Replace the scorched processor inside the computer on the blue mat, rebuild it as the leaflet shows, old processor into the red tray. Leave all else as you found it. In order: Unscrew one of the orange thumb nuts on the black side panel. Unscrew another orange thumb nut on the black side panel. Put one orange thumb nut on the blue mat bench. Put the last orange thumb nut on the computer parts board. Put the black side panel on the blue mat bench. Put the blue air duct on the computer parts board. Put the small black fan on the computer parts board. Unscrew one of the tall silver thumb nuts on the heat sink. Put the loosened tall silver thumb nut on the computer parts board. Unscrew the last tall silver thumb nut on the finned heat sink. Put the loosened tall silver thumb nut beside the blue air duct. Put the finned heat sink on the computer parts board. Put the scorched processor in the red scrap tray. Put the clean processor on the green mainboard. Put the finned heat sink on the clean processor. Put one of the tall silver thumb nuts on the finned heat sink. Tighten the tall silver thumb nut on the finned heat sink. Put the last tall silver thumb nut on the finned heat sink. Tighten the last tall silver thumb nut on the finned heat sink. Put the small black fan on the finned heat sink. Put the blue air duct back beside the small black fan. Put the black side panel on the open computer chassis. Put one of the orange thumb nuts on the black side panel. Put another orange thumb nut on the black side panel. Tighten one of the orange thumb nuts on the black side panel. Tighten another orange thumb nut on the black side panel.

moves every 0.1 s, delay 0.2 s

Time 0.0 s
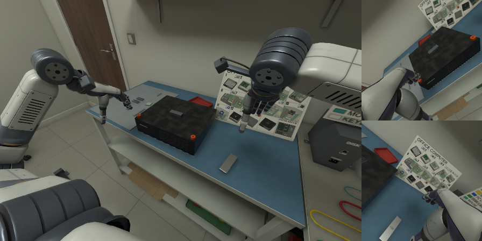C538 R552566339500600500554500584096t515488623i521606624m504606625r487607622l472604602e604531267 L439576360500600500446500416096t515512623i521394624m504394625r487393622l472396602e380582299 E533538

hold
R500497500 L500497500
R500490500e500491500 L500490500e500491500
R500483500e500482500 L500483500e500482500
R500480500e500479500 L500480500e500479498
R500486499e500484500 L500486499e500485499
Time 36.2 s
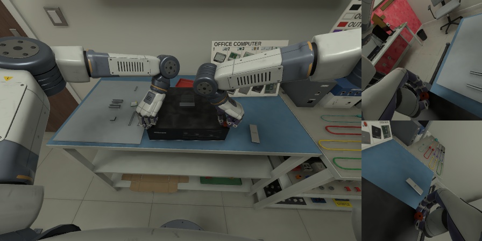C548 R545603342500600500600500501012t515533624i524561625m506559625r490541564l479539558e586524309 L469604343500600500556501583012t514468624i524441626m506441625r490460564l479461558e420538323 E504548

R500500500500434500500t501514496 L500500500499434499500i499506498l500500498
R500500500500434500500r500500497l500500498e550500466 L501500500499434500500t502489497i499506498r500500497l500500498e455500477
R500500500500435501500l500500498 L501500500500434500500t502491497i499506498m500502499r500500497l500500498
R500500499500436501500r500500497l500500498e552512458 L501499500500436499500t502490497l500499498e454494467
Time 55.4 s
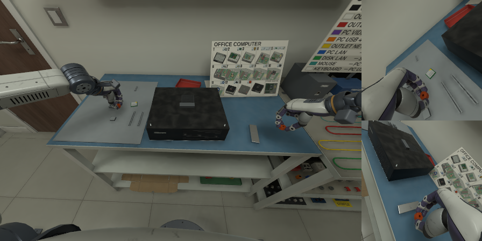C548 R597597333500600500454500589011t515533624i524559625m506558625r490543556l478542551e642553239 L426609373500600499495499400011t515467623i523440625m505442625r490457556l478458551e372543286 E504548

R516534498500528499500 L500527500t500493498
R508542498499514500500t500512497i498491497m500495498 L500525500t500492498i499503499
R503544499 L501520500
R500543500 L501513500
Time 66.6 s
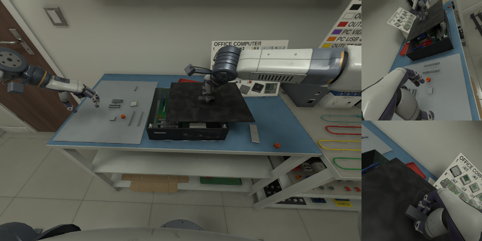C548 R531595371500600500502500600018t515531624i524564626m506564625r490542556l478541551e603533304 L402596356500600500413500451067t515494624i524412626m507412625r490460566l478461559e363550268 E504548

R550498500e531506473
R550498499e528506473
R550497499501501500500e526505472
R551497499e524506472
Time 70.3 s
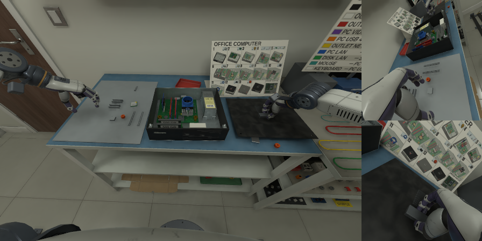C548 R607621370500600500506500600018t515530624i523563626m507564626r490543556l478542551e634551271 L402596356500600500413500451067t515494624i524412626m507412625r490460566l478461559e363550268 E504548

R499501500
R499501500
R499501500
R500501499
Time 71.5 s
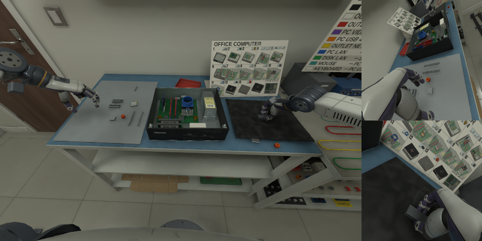C548 R607624371500600500506500600018t515530624i523563625m507563626r490543556l478542551e634553271 L402595357500600500413500451067t515494624i524412626m507412625r490460566l478461559e363550268 E504548

hold
hold
hold
hold
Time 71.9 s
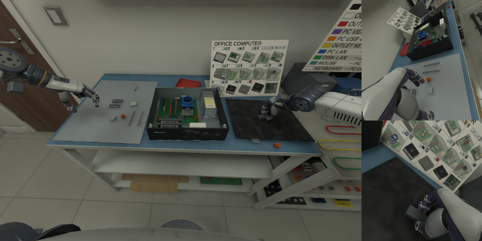C548 R607624370500600500506500600018t515530624i523563625m507563626r490543556l478542551e634552271 L402595356500600500413500451067t515494624i524412626m507412625r490460566l478461559e363550268 E504548

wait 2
R500501499500500500500t502522493i499487496m499488495
Rt500508498i500495499m500496498
Rt500499500i500501500m500501500
Rt500497500i499503500m500503500
Rt500495500i499505500m500505500
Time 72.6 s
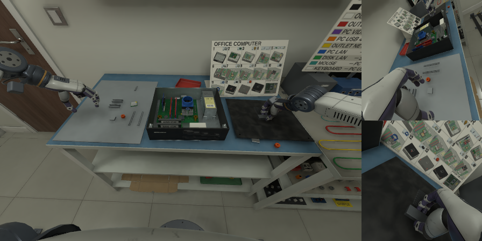C548 R607624371500600500506500600019t515530624i524564626m507564626r490543556l478542551e634552272 L402595357500600500413500451067t515494624i524412626m507412625r490460566l478461559e363550268 E504548

Rt500490500i500509499m500509499r500498504l501498503
Rt500489500i501507499m500507499r500499503l501497505
Rt500490501i501504500r500498507l501497505
Rt500493500m500501500r500499504l500499505
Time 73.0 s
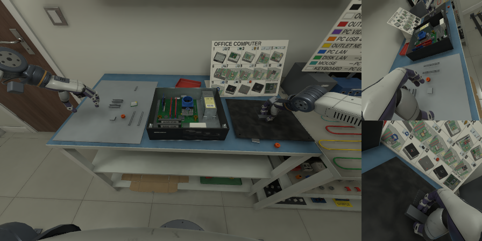C548 R607624370500600500506500600032t515524624i523571625m507571626r490542557l478541552e634552272 L402595357500600500413500451067t515494624i524412626m507412625r490460566l478461559e363550268 E504548

Rm500499500
Rt500497500r500500502l500501503
Rt500499501r500500502l501500502
Rt501500501r500500502
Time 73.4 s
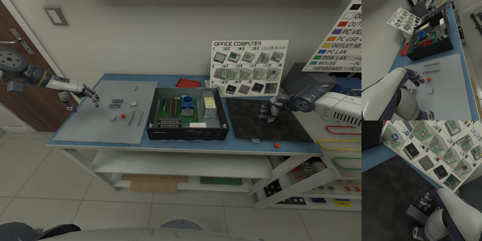C548 R607624370500600500506500600041t515517624i524573626m507573625r490540562l478539558e634552272 L402595357500600500413500451067t515494624i524412626m507412625r490460566l478461559e363550268 E504548

Rt501501501r500500502
Ri500499500m500499500r500500502
Rt501509499i500495499m500496499r500500499l500500499
R500498501t501516497i499492498m499493498r500500497l500500497
R500492501t501514497i499495499m499495499l501500497
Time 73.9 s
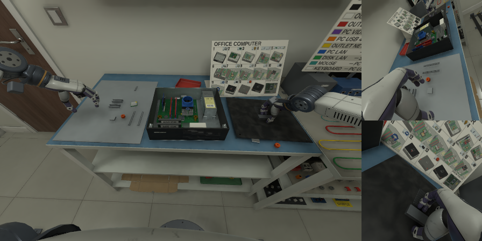C548 R607624370500600500506500600040t515518625i524573626m507573625r490540565l479539559e634552272 L402595357500600500413500451067t515494624i524412626m507412625r490460566l478461559e363550268 E504548

R500480501t499496500i500504500m500504501r500500502l500500501
R500470500i501506501r500500502l500500502
R500476500r500500502
R500489500r500500501l500500501
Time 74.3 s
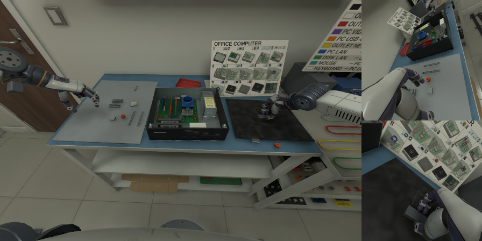C548 R607621370500600500506500600023t516529623i523568624m506568624r490540563l479539557e634551271 L402595356500600500413500451067t515494624i524412626m507412625r490460566l478461559e363550268 E504548

hold
Rr500500501
R500496500
R500490500
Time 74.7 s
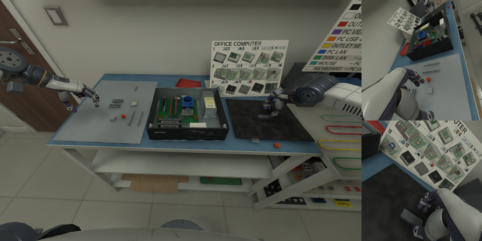C548 R607615370500600500506500600037t515521624i524573625m506573625r490540565l478539559e635550270 L402595357500600500413500451067t515494624i524412626m507412625r490460566l478461559e363550268 E504548

R500478500
R500468500
R499460499
R498459498
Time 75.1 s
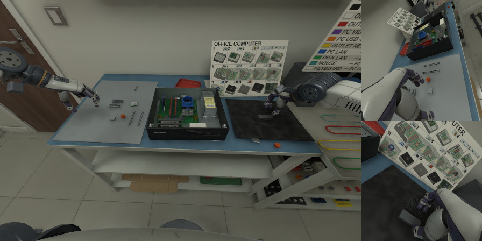C548 R607611371500600500506500600037t515520624i524573625m506573625r490540566l478539560e635549269 L402595357500600500413500451067t515494624i524412626m507412625r490460566l478461559e363550268 E504548

R491463489
R483468476e505492484
R474476463e507494478
R469485454e508500475
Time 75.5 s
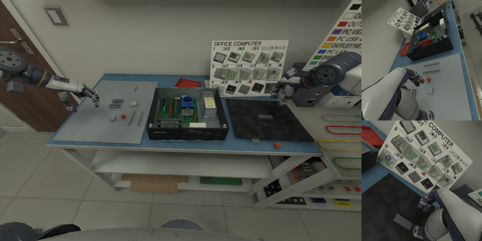C548 R606596369500600500506500600037t515520624i524573625m506573625r490540566l478539560e636546267 L402595357500600500413500451067t515494624i524412626m507412625r490460566l478461559e363550268 E504548

R465491450e508504475
R465493449e506502477
R464493449
R465493449499501501500
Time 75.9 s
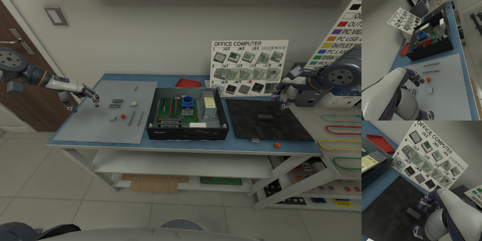C548 R595588353501600500506499600037t515520624i524573625m506573625r490540566l478539560e639545258 L402595357500600500413500451067t515494624i524412626m507412625r490460566l478461559e363550268 E504548

R465492449
R465493449
R474495463499500500500
R487498481
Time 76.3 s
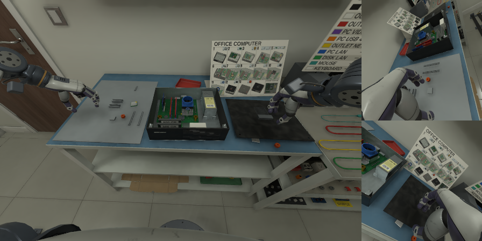C548 R581585332500600501507499600037t515520624i524573625m506573625r490540566l478539560e640546251 L402595357500600500413500451067t515494624i524412626m507412625r490460566l478461559e363550268 E504548

hold
hold
hold
hold
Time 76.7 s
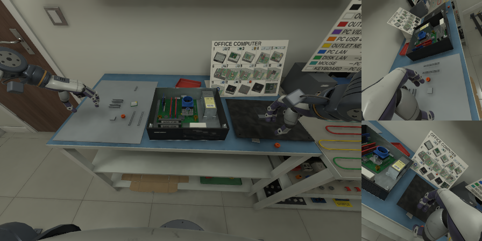C548 R575584323500600500507500600037t515520624i524573625m506573625r490540566l478539560e641546249 L402595357500600500413500451067t515494624i524412626m507412625r490460566l478461559e363550268 E504548

hold
R499500501
hold
hold
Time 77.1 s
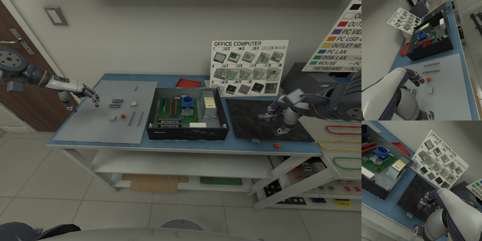C548 R574584323500600500507500600037t515520624i524573625m506573625r490540566l478539560e641546250 L402595357500600500413500451067t515494624i524412626m507412625r490460566l478461559e363550268 E504548

hold
B500499498
B500496490
B500491477
B501485461
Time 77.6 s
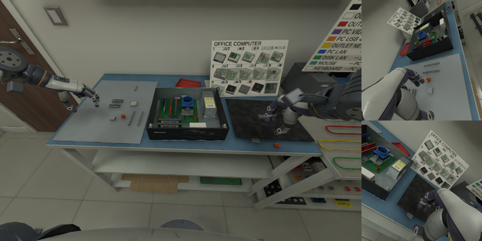C548 R574584323500600500507500600037t515520624i524573625m506573625r490540566l478539560e641546250 L402595357500600500413500451067t515494624i524412626m507412625r490460566l478461559e363550268 E504548

B501480447
B502476436
B504473429
B506471424
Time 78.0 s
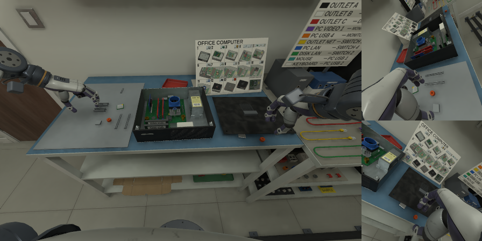C548 R574584323500600500507500600037t515520624i524573625m506573625r490540566l478539560e641546250 L402595357501600500413501451067t515494624i524412626m507412625r490460566l478461559e364550268 E504548

B507471423
B508472426
B509475431
B509479441
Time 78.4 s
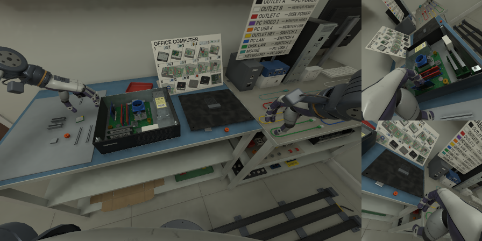C548 R574584323500600500507500600037t515520624i524573625m506573625r490540566l478539560e640546250 L402595356500600500413500451067t515494624i524412626m507412625r490460566l478461559e363550268 E504548

R498500500 B507484452
B506489466
B504495481
hold
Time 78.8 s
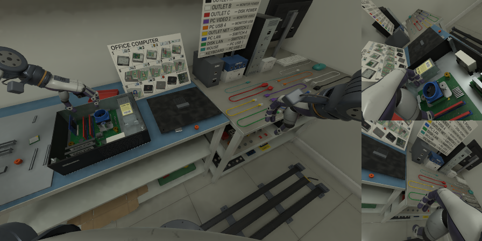C548 R574584323500600500507500600037t515520624i524573625m506573625r490540566l478539560e640546249 L402595356500600500413500451067t515494624i524412626m507412625r490460566l478461559e363550268 E504548

hold
hold
hold
hold
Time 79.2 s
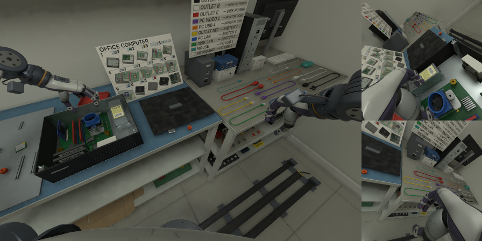C548 R574584323500600500507500600037t515520624i524573625m506573625r490540566l478539560e640546250 L402595356500600500413500451067t515494624i524412626m507412625r490460566l478461559e363550268 E504548

hold
hold
hold
E508500
